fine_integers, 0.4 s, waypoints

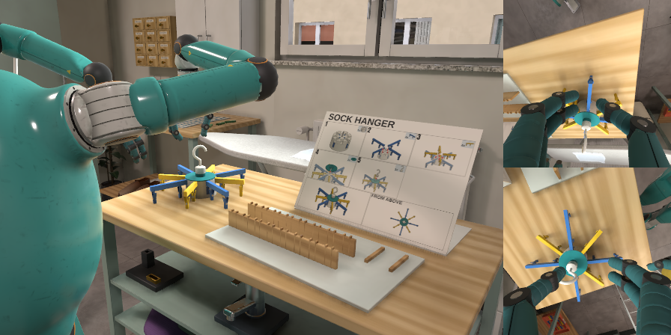R 445 -250 211, 2 1 -100, -65 76 0, 61, tips 0 -40 145, 12 38 146, -12 39 146. L 383 -108 156, 19 -29 -94, 72 69 -7, 24, tips 0 22 146, 12 -20 147, -12 -20 146. Base. Camera -675 -609 453, 95 15 -28, 16 -99 0
44519,-25023,21096,-10906,29273,44,6125,0,-3974,14491,1151,3848,14631,-1151,3873,14641,38314,-10778,15569,10986,26168,-2870,2437,0,2167,14588,1151,-1978,14651,-1152,-1981,14638,0,0,0

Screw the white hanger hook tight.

41161,-24940,21449,-10930,29319,115,6181,0,-3995,14492,1151,3882,14634,-1152,3942,14640,38314,-10777,15569,10983,26171,-2861,2416,0,2179,14586,1152,-1930,14642,-1152,-1949,14634,7,1,0
